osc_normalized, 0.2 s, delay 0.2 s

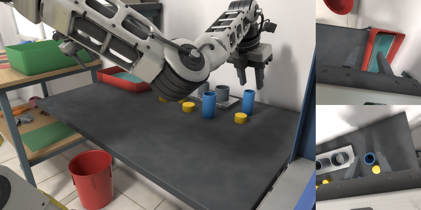R 494 -538 101, 34 -16 -93, -42 -91 0, 42. L 549 111 105, 44 -15 -88, 83 -29 47, 45. Base. Camera -212 -583 335, 82 41 -41, 43 -90 -4

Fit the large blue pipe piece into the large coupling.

[0.001, 0.000, -0.094, 0.000, 0.000, 0.000, 0.23, 0.000, 0.000, 0.000, 0.000, 0.000, 0.000, 0.18, 0.000, 0.000, 0.000]
